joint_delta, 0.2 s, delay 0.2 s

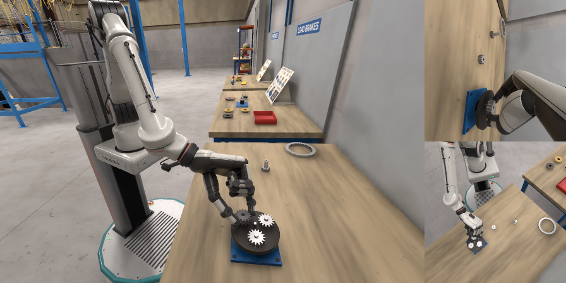R joints 25 21 117 -73 -42 3, 698 -152 81, 65 -32 -69, 43 90 -2, 19, tips 21 38 176, 22 93 178, 9 64 89, -15 61 79, -31 60 72. Torso joints 512. Base. Camera 832 -486 470, -49 75 -45, 85 52 -5

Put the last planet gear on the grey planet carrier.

R500511502518498479485t502524493i504475492m500500500r500500500l501500500 B500500500
